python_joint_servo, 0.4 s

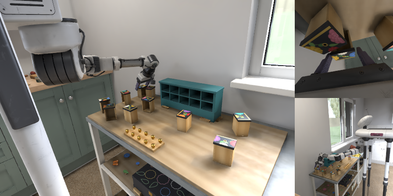R joints -59 80 93 76 -48 -93 76, 814 340 87, 4 57 -82, -100 6 0, 76. Torso joints 650. Base. Camera 99 -490 427, 63 69 -36, 71 -70 -8
arm.servo_j([-1.028, 1.405, 1.626, 1.319, -0.830, -1.628, 1.318])
arm.gripper.move(0.076)
torso.move(0.650)
base.move(0.000, 0.000, 0.000)

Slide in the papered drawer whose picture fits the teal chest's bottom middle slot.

arm.servo_j([-1.022, 1.405, 1.630, 1.313, -0.827, -1.632, 1.319])
arm.gripper.move(0.044)
